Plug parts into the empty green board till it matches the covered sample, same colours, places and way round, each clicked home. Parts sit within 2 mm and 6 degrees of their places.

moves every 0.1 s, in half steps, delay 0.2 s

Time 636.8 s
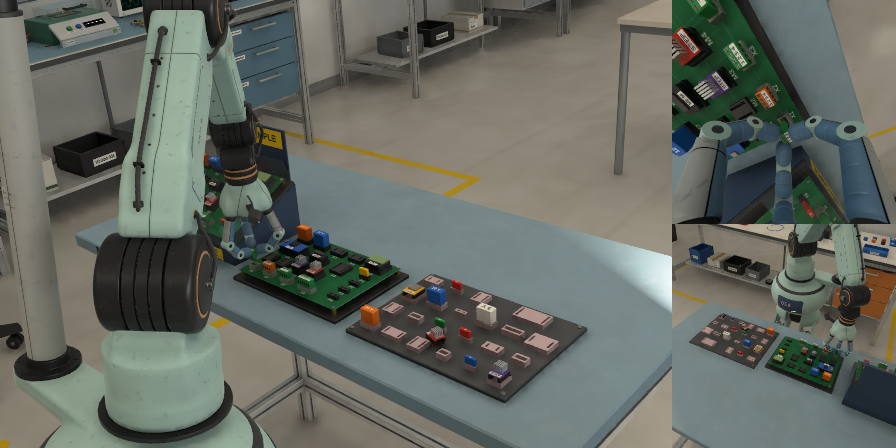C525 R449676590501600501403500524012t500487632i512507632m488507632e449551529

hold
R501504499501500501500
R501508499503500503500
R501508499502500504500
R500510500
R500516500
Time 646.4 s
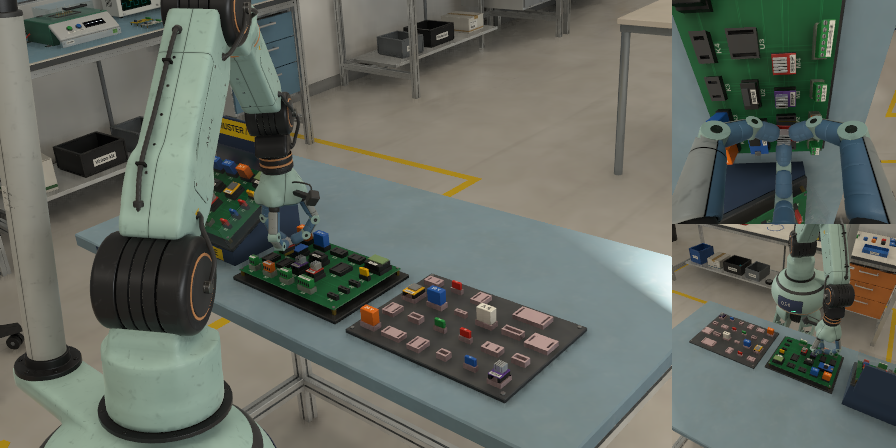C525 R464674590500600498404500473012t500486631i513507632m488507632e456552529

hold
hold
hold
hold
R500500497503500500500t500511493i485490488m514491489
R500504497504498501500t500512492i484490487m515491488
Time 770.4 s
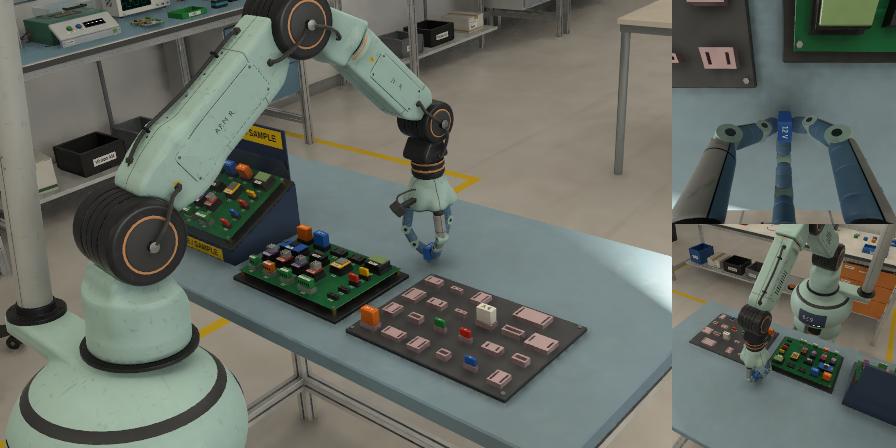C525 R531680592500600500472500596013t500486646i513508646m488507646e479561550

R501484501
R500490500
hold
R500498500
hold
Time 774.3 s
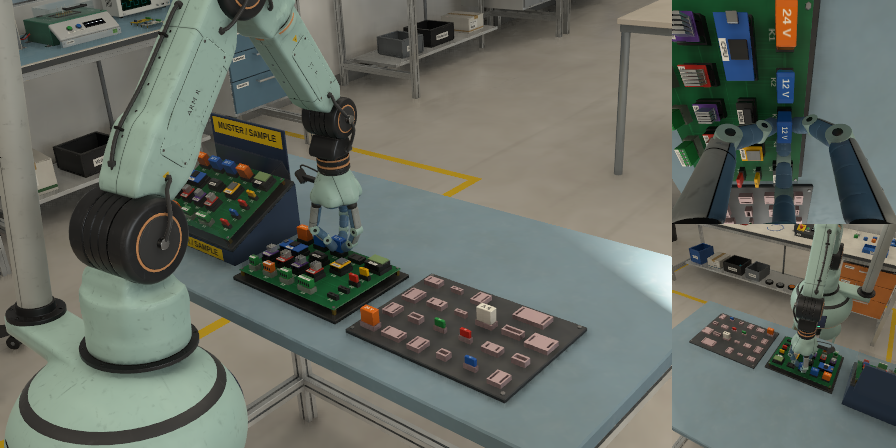C525 R488677596498600503596501528012t500486646i514507645m488506645e459547550

R499508501
R499498501
R499498501
R499498501
hold
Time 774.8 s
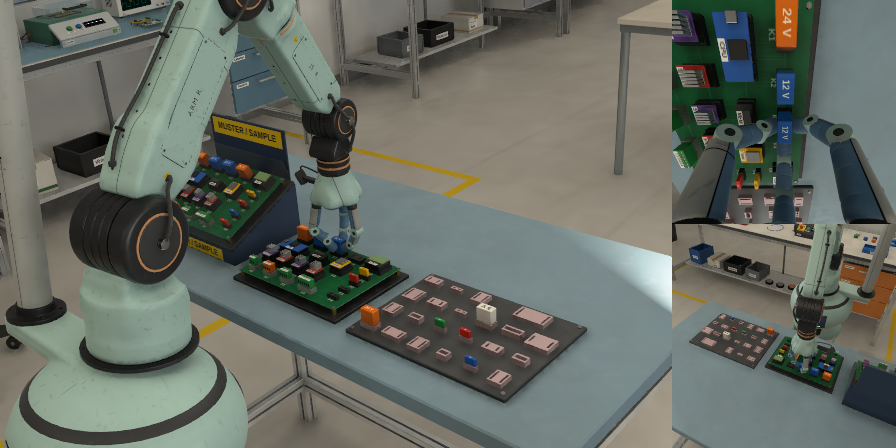C525 R488677596498600502596502528013t500486645i514508645m488507645e459546549

hold
Rt500507496i490494495m510494495
Rt500500499i499500500m501500500
Rt500498500i502501500m498501500
Rt500497500i503502500m497502500
R500500500
Rt500498500
Rt500498500i500499500m499501500
Rt500497501i501500501m498501501
R500496500t500497501m497501501
R500488500i501501501m497501501
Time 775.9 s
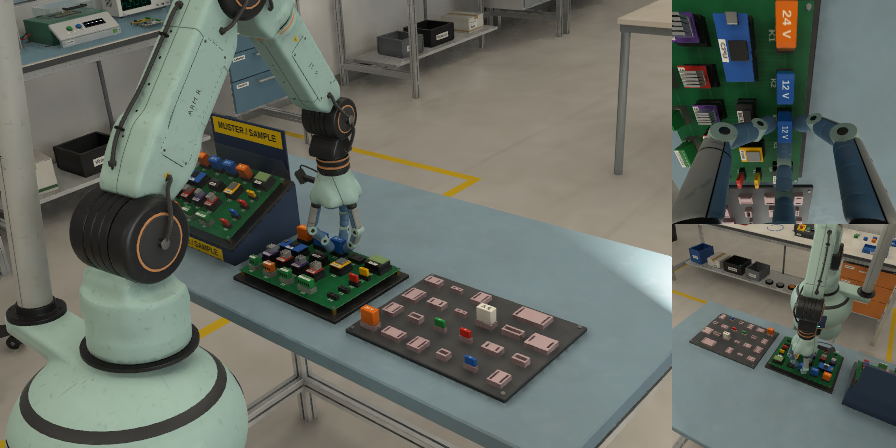C525 R488677596498600502596501528022t500481646i517510646m484509646e459546549

R501476499
R503464494500504500500t500499500i501500500m499501500
R509464481500516500500i501500500
R519472463499530501500
R531484441499546501500
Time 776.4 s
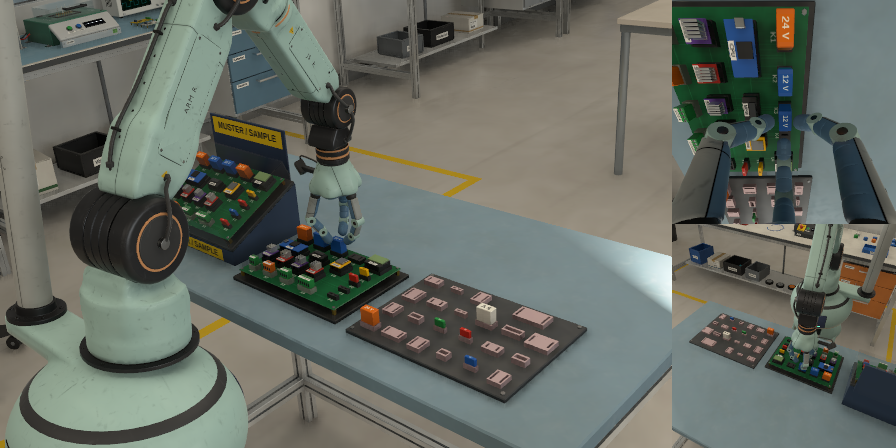C525 R489670594498600503597501523027t500478646i519511647m482511646e457542545

R541494421499564501500
R548498408497574500500
R552500401496580502500
R550500399496582502500
R552500398497582500500
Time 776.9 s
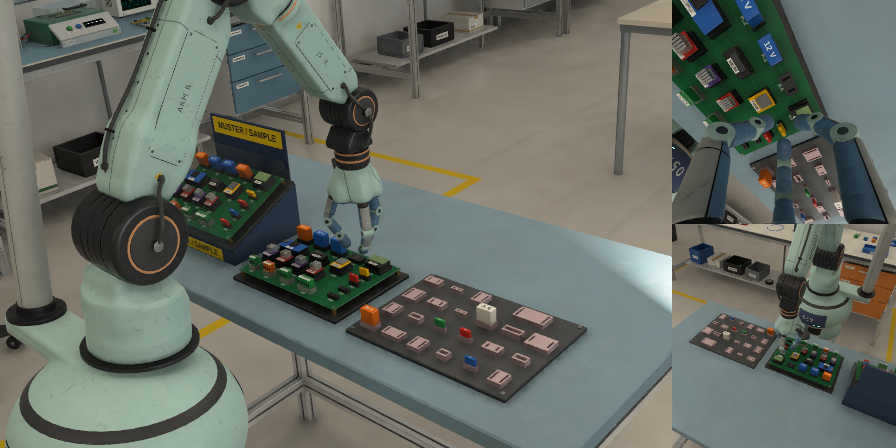C525 R500668573498600502593503465027t500478646i519511647m481511646e459538534

R552500398497580500500
R552500398497580500500
R552500398497582500500
R552500398497582500500
R550502399497580500500
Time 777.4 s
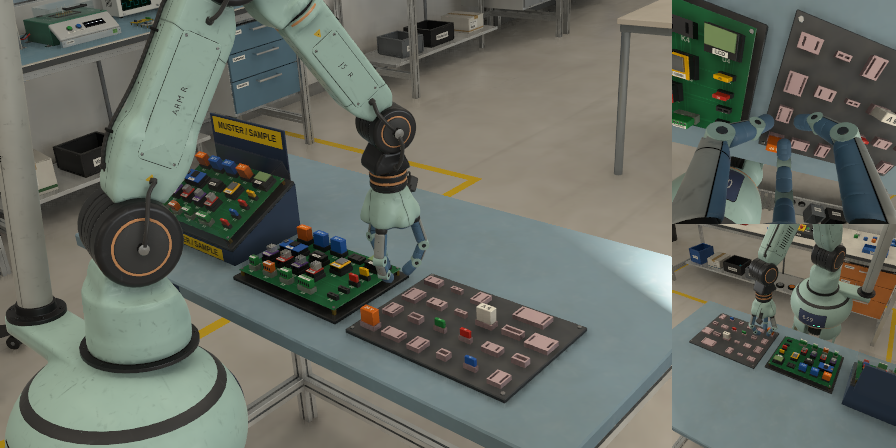C525 R514668545498600502542503409027t500478646i519511647m481511646e464537524

R552502401496580499500
R553500399496582499500
R550500399497580500500
R548504405497576500500
R543512417497566500500
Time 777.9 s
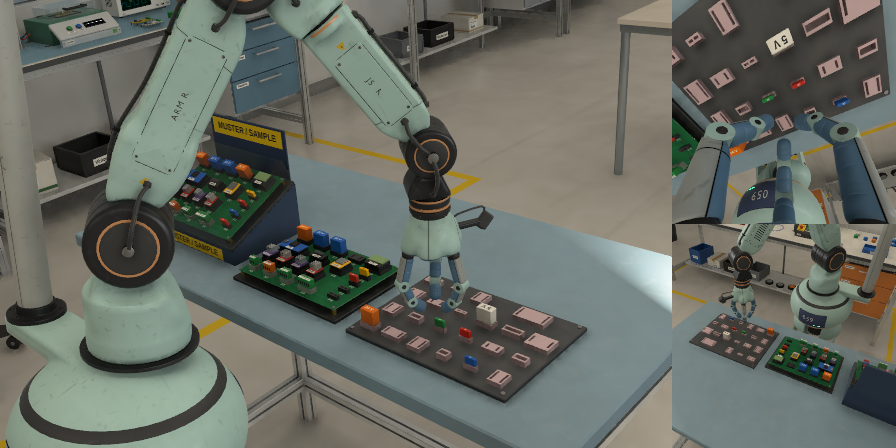C525 R527668518499600502467501406027t500478646i519511647m481511646e472539514

R535518437497552500500
R523520458497534500500
R513514477497518497500
R505506491499506499500
hold
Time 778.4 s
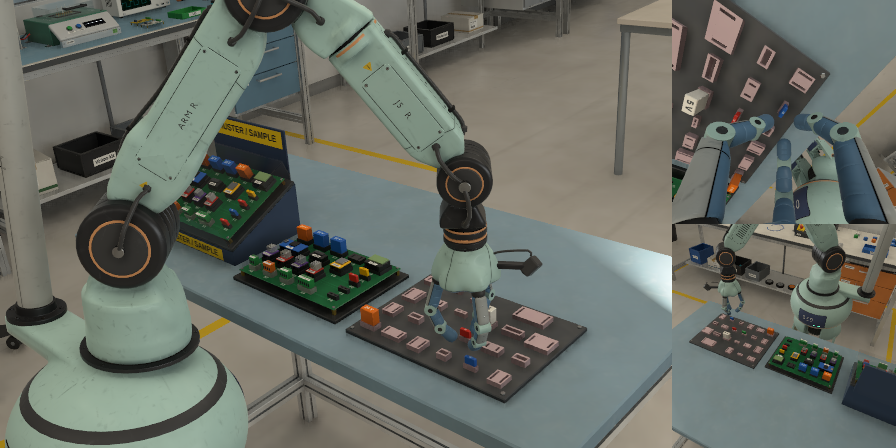C525 R535671503499600501431500428027t500478646i519511647m481511646e479543508

hold
hold
hold
R500514503
R499530504
R499538504
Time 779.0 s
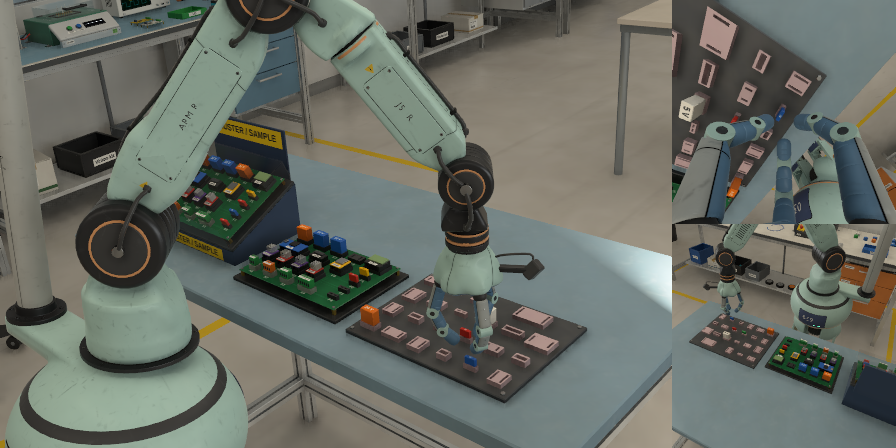C525 R535673503499600500431499428027t500478646i519511647m481511646e480544508

R500536503
R500526500499500499500
R500516500
R500508500
hold
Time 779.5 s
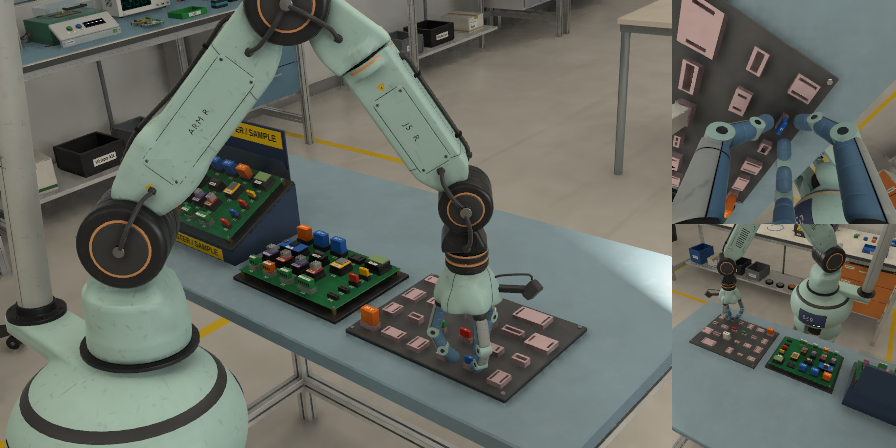C525 R535681503499600500431499428027t500478646i519511647m481511646e485548508

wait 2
Rt500505500i496498500m504498500
hold
Rt500505500i496498500m504498500
Rt500505500i495497500m504498500
Rt500505500m504498500
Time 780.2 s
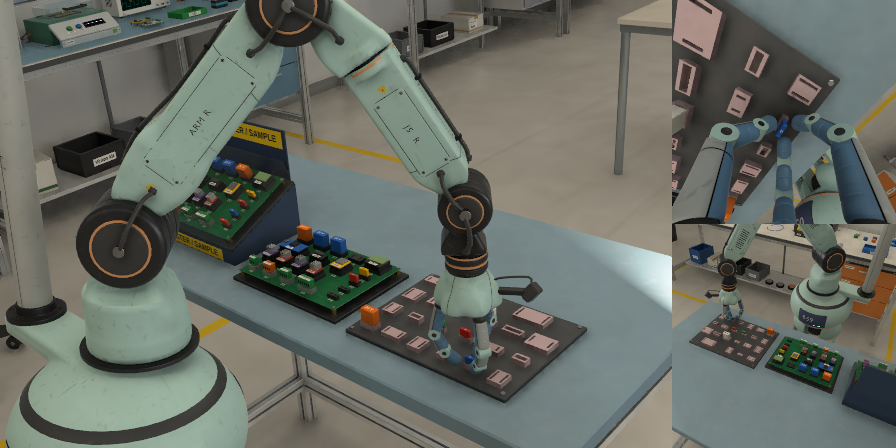C525 R535681503499600500431499428019t500483646i515509647m485509646e485548508

Rt500505500i495497500m504497500
Rt500505500i495497500m504497500
Rt500500499i497498500m502499500
Rt500508495i490494493m510494494
Rt500516490i480488485m519488486
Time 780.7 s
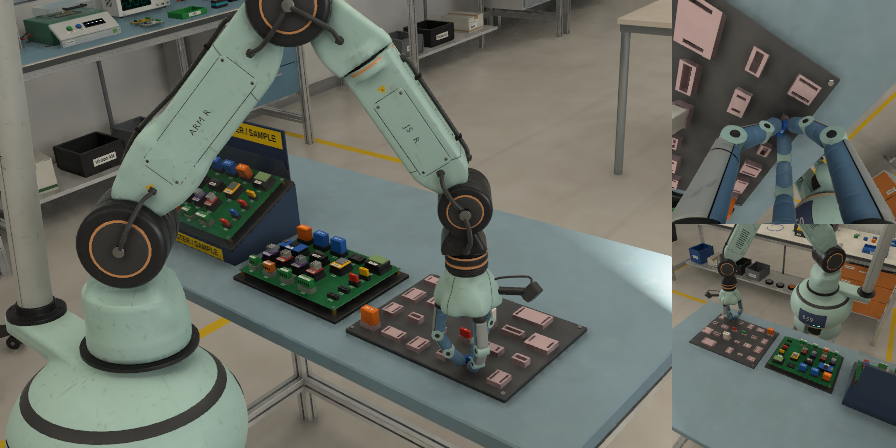C525 R535681503499600500431499428009t500488647i511506648m489507647e485548508

Rt500522486i475485479m524485480
Rt500521488i479486482m521486483
R500496500
R500488500m520487484
R497476503500496500500
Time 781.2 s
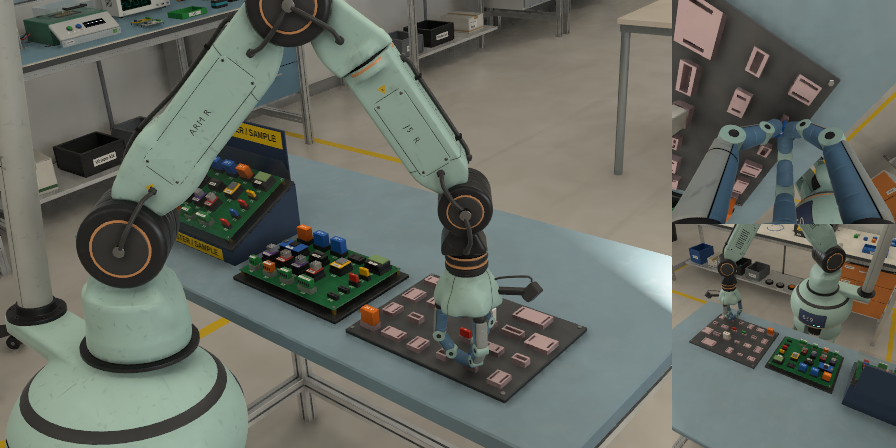C525 R535681503499600500431499428001t500489645i505505644m494505643e485548508

R492464509500486500500
R485464519500472500500
R477474530499454501500
R469484542500438503500
R462494549500426503500
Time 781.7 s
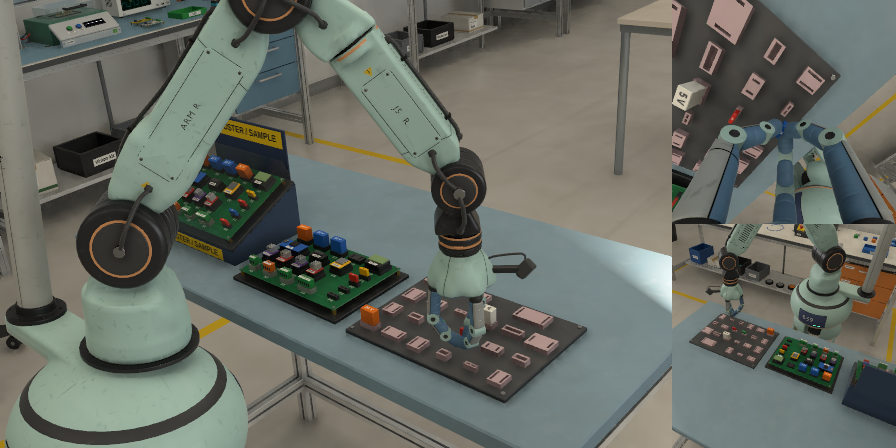C525 R532673507499600499448499415001t500490645i505505644m495505644e478542510

R458500554500418503500
R459500555501416501500
R459500555501418501500
R458500554500418503500
R459500552500418503500
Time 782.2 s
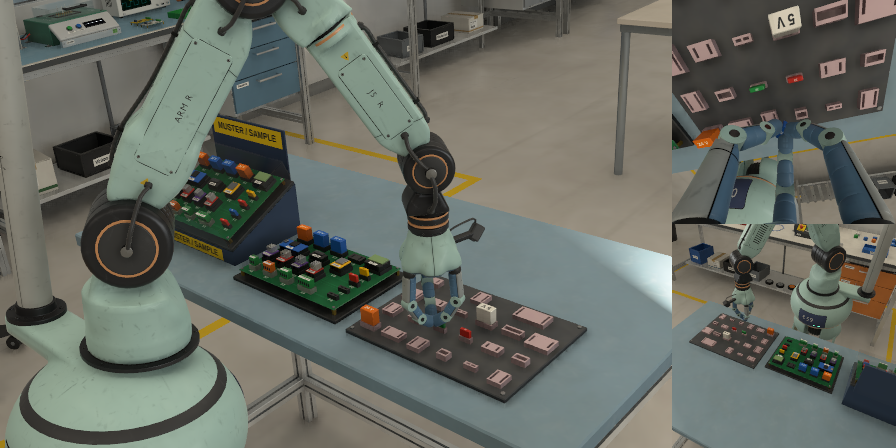C525 R521672521499600499520499402001t500490645i505505644m495505644e471539517

R459500555501418501500
R459500555501418501500
R458500554500418503500
R459500552502418504500
R459500555502418504500
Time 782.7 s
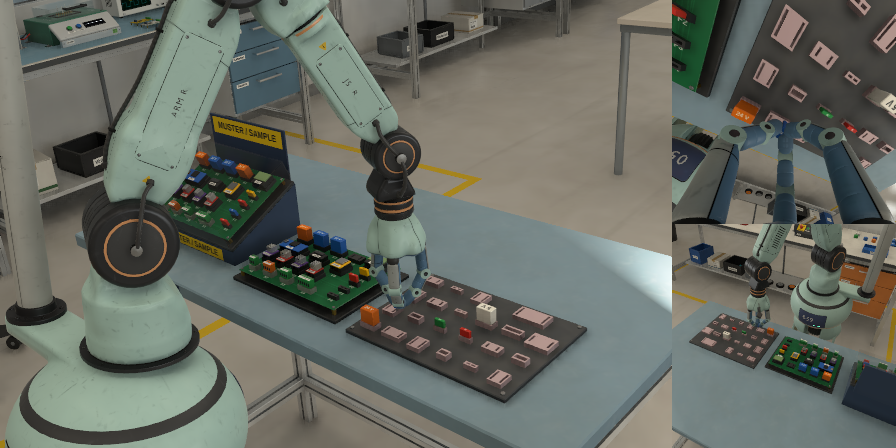C525 R510672536499600497584500445001t500490645i505505644m495505644e465537523

R459500555502420504500
R458500554502418504500
R458500554502418504500
R458500557502418504500
R461502551502422504500
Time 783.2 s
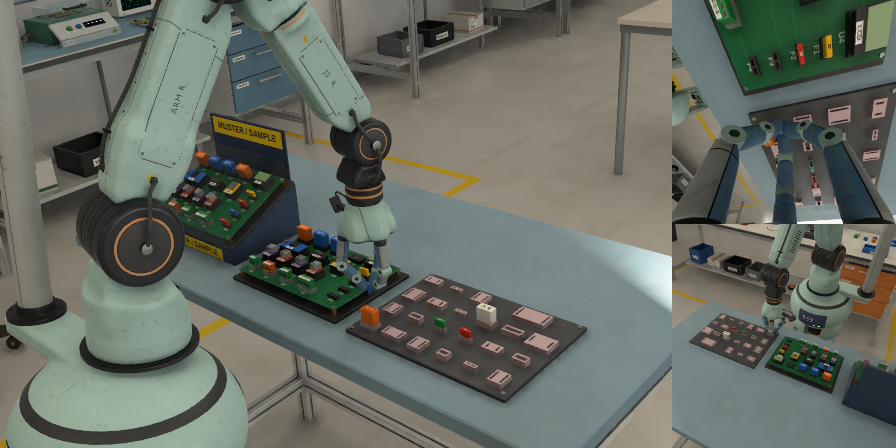C525 R498672551498600497598503520001t500490645i505505644m495505644e460536528

R466504545502430504500
R473508535501446501500
R484512523501466501500
R491512513501482501500
R497506506501492501500
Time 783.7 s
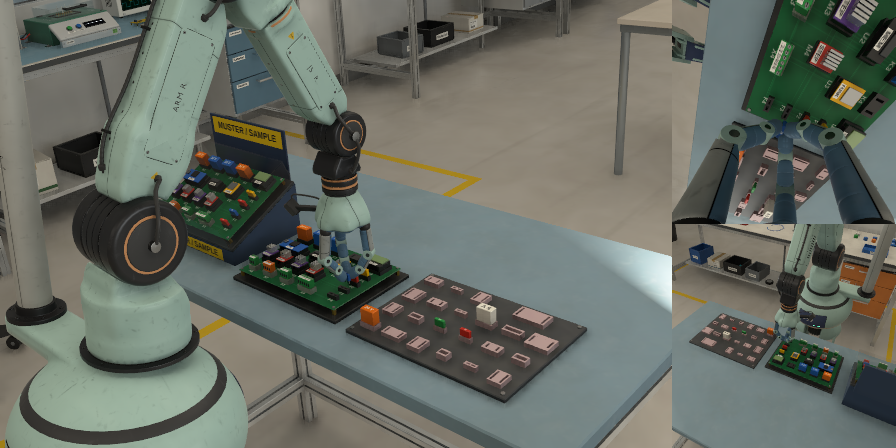C525 R490674561497600496572505570001t500490645i505505644m495505644e458537534

hold
hold
hold
hold
R494502500500502500500
R492506500
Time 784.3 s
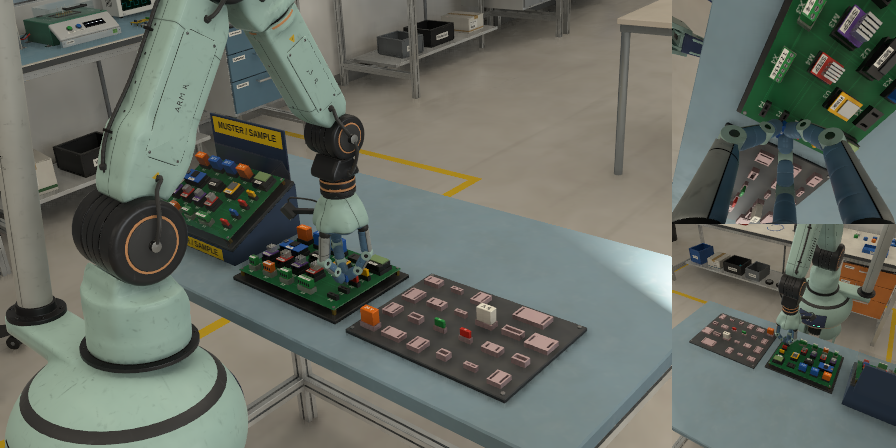C525 R490675562497600496569505572001t500490645i505505644m495505644e458538534

R494510500
R500510500501500499500
R506506500
R507502498
hold
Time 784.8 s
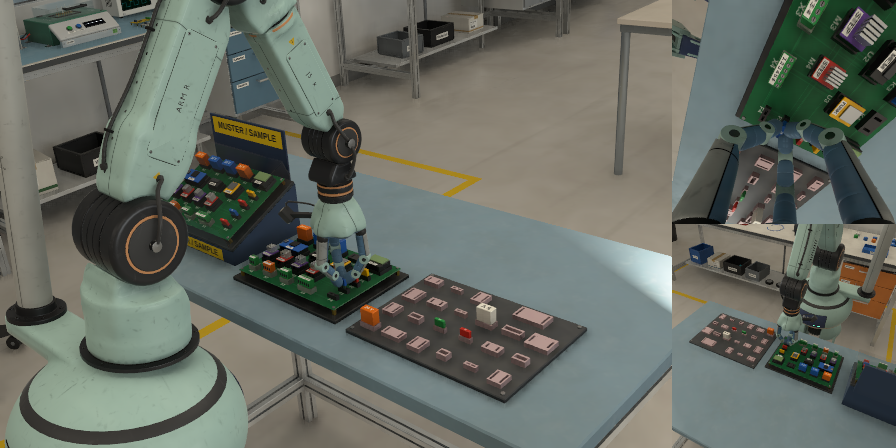C525 R489676562498600497570504572001t500490645i505506644m495506644e459538535

R500502500t500520488
R499508501
R497516500
R499518499
R500520500
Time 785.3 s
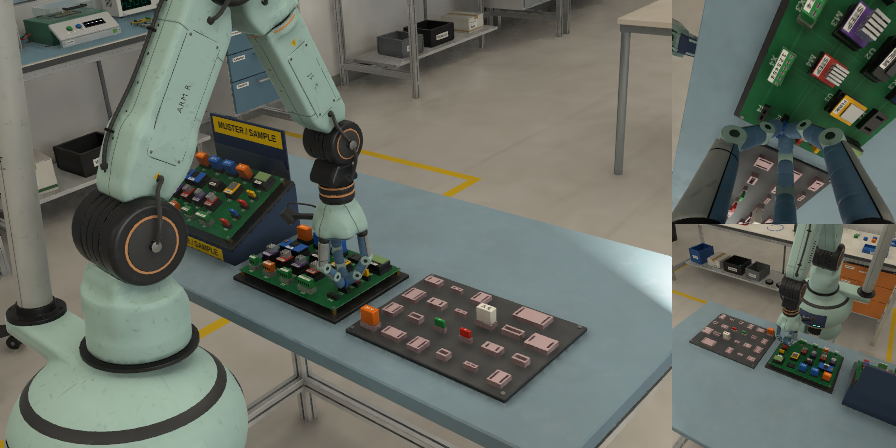C525 R489677562498600497570504572001t500490645i505506644m495506644e459539536

hold
hold
R499502499
R499494499
R499494499
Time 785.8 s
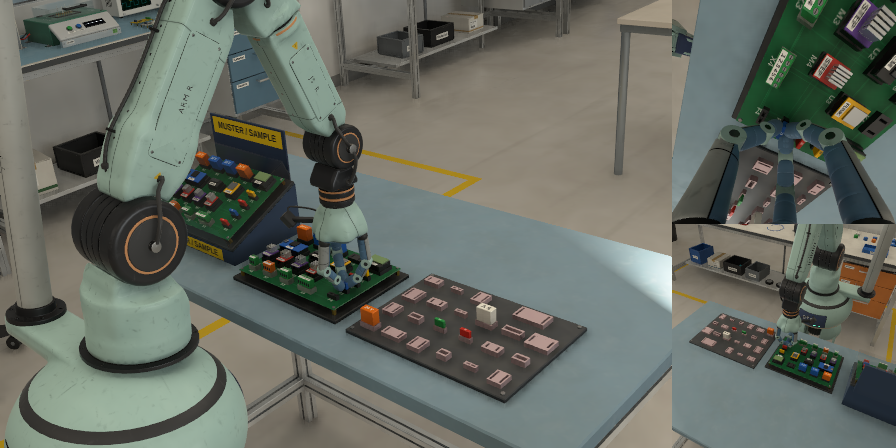C525 R489678562498600497570504572001t500490645i505506644m495506644e460539536

hold
hold
Rt500510495i489492493m511492493
R500496500t500499500i499500500m501500500
Rt500498500i502501500m498501500
Rt500496499i503502499m497502499
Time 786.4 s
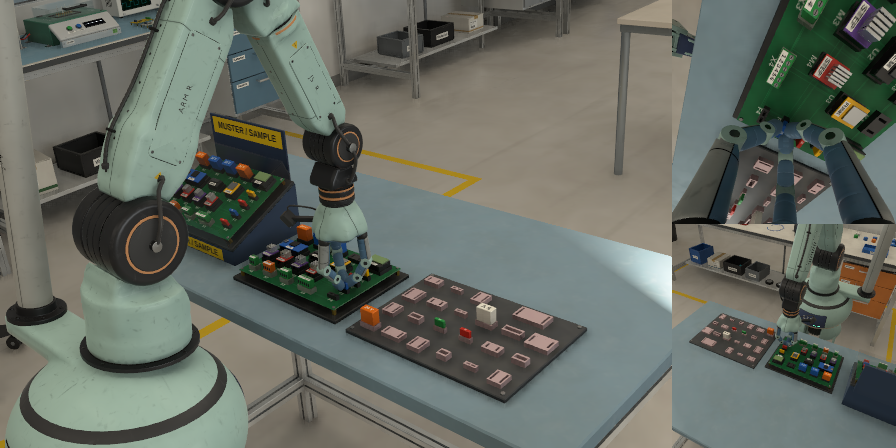C525 R489678562498600497570504572002t500489646i505506644m494506644e460539536

R500498500t500495500i506502500m495502500
Rt500495500i507502501m493502501
Rt500496501i507501502m493501502
Rm495501502
R500496500
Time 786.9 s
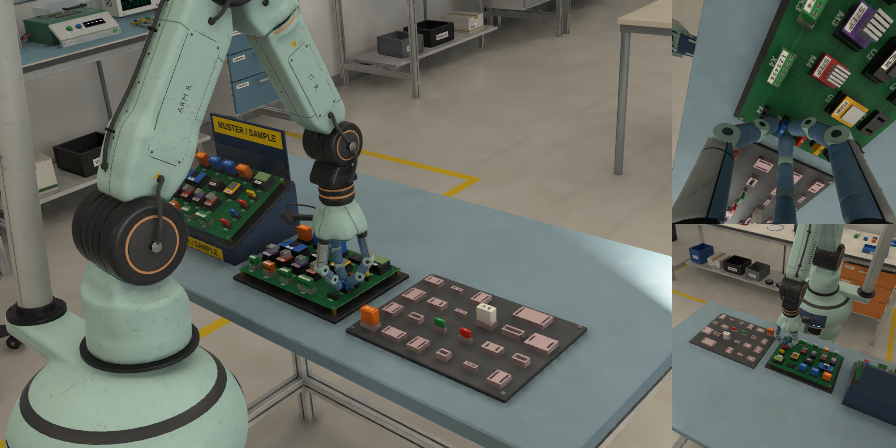C525 R489677562498600497570504572016t500483646i513509645m488509645e459539536

R500488500i502501501
R503478497500504500500
R507468493500514500500
R515468487499528499500
R525476479499546499500m499500500
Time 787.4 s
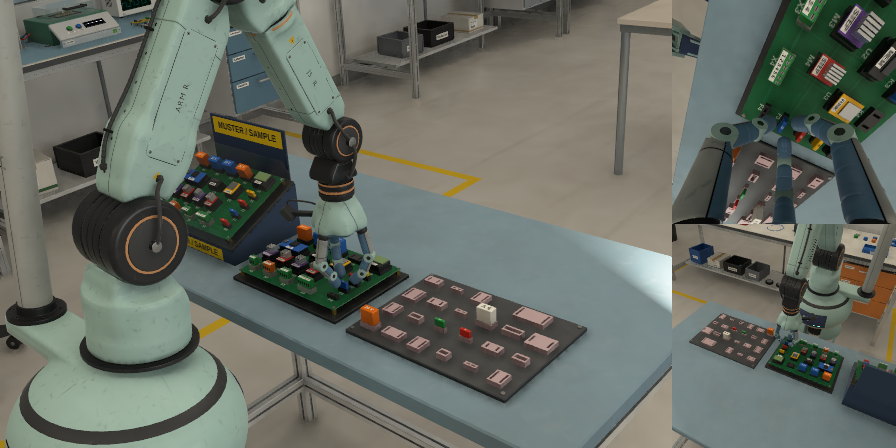C525 R490674562498600497571504570022t500481647i516510647m484510646e457537533

R532488472499562499500
R537496466499574499500
R543500463500580497500
R544500462500582497500
R543500463500582497500
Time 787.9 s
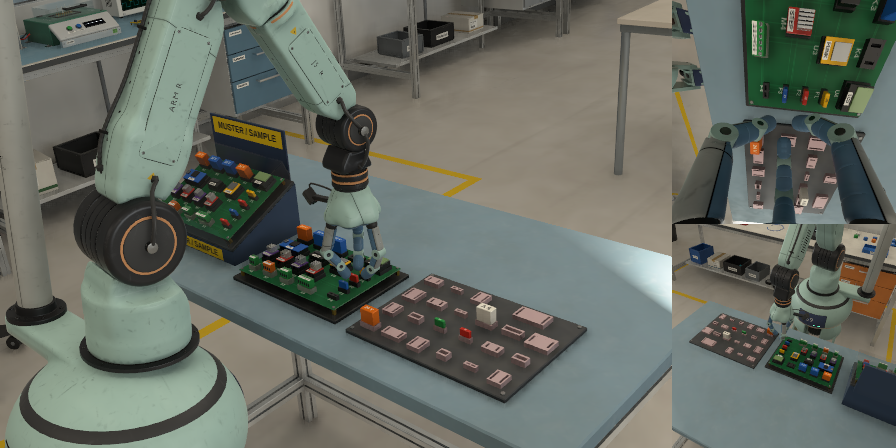C525 R498670555497600497597503523022t500481647i517510647m483510646e459536528

R543500463497582497500
R541502462497584497500
R541502462500584497500
R543500463500582497500
R543500463499582499500
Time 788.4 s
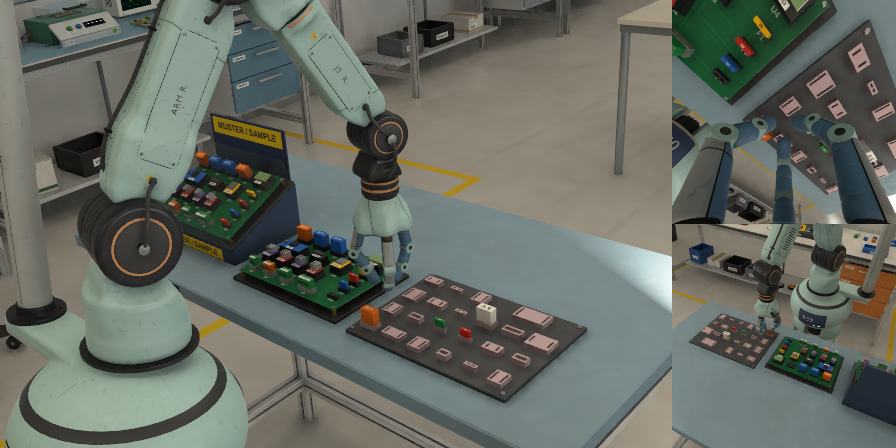C525 R509670545498600498585501447022t500481647i517510647m483510646e464537525

R543500463499582499500
R543500460500582497500
R541500462500582497500
R541500462499584499500
R543500463499582499500
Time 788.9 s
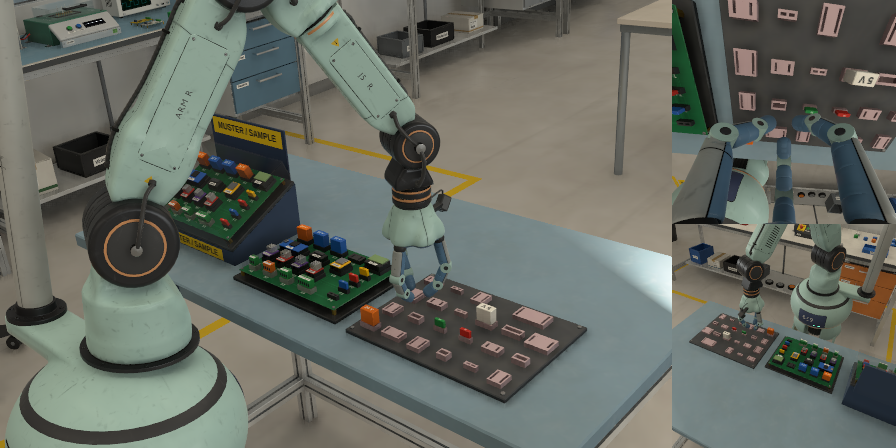C525 R521670534498600499523500403022t500481647i517510647m483510646e470539521

R543500463499582499500
R538502465499578499500
R536504468500570497500
R528508476501554499500
R516512485500534500500
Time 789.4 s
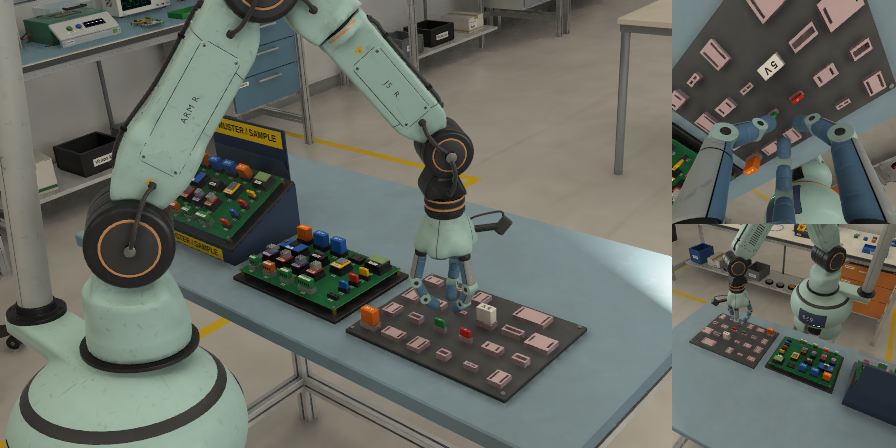C525 R532670525498600500449499414022t500481647i517510647m483510646e476542517

R511512491499518499500
R506506497499508499500
R500502500
hold
hold
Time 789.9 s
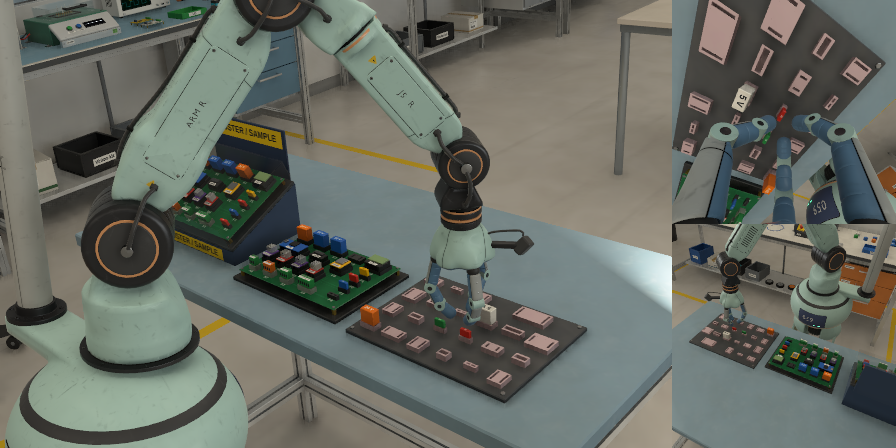C525 R536672522499600500430499428022t500481647i517510647m483510646e479544516

hold
R500512500
R499526501
R499534501
R500534500
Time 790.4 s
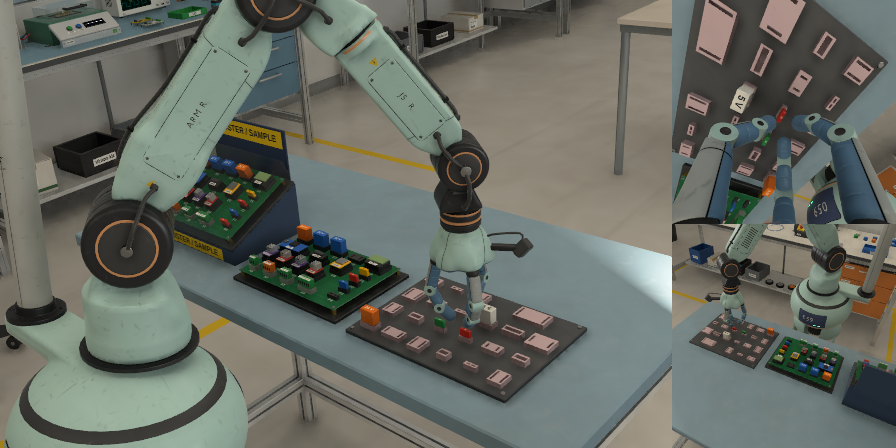C525 R535675522499600500431499428022t500481647i517510647m483510646e480546517

R500526500
R500514500
R500506500500498500500
hold
hold
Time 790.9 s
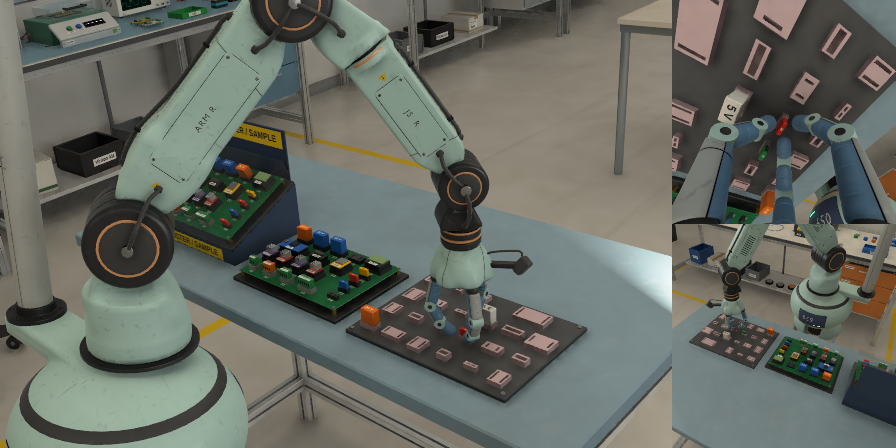C525 R535681522499600500431499428022t500481647i517510647m483510646e484549517

hold
Rt500505500i496497500m504498500
hold
Rt500505500i495497500m504498500
Rt500505500i495497500m504497500
Rt500505500i495498500m504497500
Rt500501500i495497500m504497500
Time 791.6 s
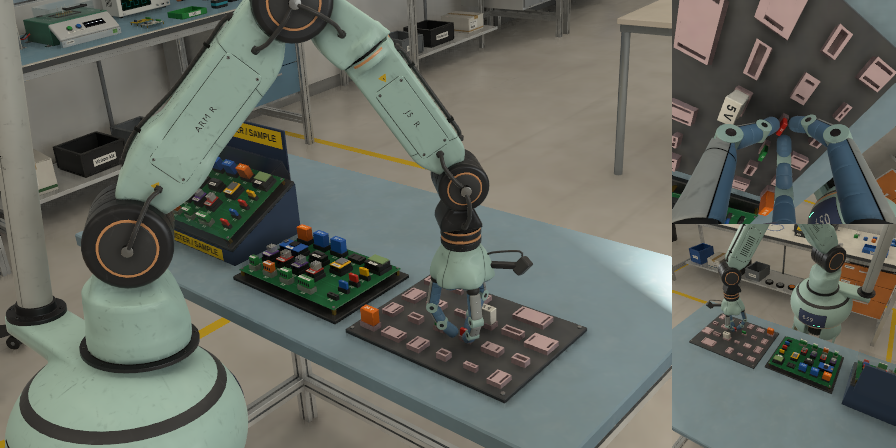C525 R535681522499600500431499427012t500487647i512507647m487508647e484549517

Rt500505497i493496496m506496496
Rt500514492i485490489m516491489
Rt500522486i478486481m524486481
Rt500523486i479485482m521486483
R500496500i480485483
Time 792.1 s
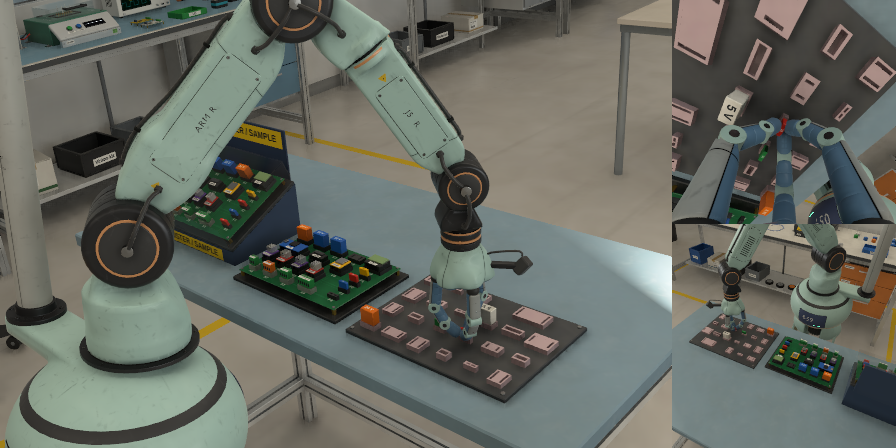C525 R535681522499600500431499427002t500489646i506505645m493505644e484549517

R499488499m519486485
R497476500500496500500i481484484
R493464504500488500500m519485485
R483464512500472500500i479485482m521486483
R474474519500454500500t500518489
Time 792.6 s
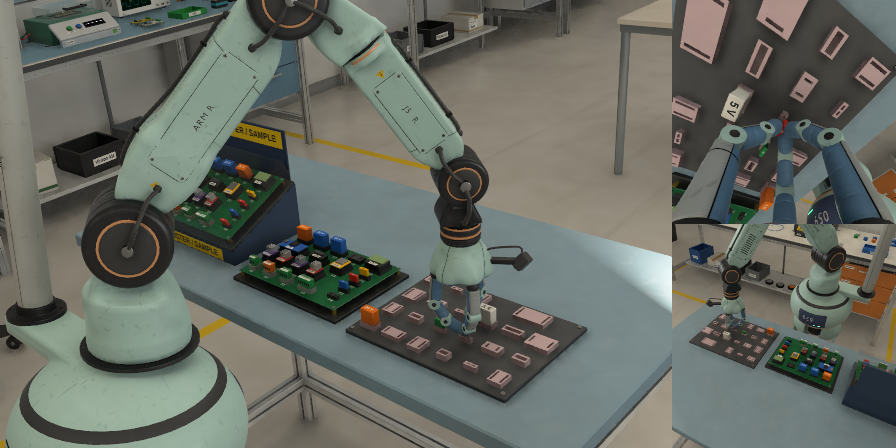C525 R535677522499600500433499426001t500490646i505505644m494505644e481546517

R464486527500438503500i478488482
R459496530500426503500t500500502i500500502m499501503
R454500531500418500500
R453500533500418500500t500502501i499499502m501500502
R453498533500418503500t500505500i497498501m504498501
